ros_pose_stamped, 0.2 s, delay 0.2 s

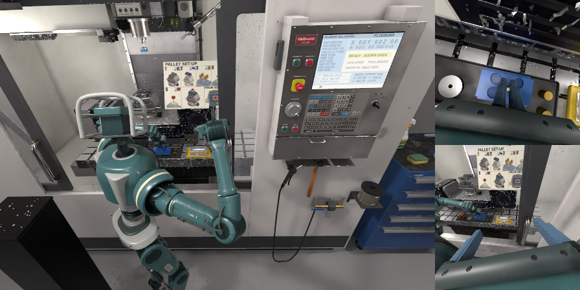R 334 -210 1453, 52 76 -39, 85 -50 17, 110. L 374 406 1039, 33 36 -87, 74 -68 0, 7. Base. Camera -171 -826 1886, 55 63 -55, 74 -67 -3
right_pose: {position: {x: 0.3336, y: -0.2101, z: 1.4528}, orientation: {x: -0.700, y: -0.455, z: -0.509, w: 0.209}}
right_gripper: {position: 0.1100}
left_pose: {position: {x: 0.3738, y: 0.4063, z: 1.0385}, orientation: {x: -0.886, y: -0.389, z: -0.229, w: 0.103}}
left_gripper: {position: 0.0074}
base: {forward: 0.0000, left: 0.0000, turn_left: 0.000}

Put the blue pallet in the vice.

right_pose: {position: {x: 0.3336, y: -0.2101, z: 1.4527}, orientation: {x: -0.700, y: -0.455, z: -0.509, w: 0.209}}
left_pose: {position: {x: 0.3547, y: 0.4199, z: 1.0978}, orientation: {x: -0.889, y: -0.390, z: -0.218, w: 0.101}}
left_gripper: {position: 0.0000}
base: {forward: 0.0000, left: -0.0003, turn_left: 0.000}
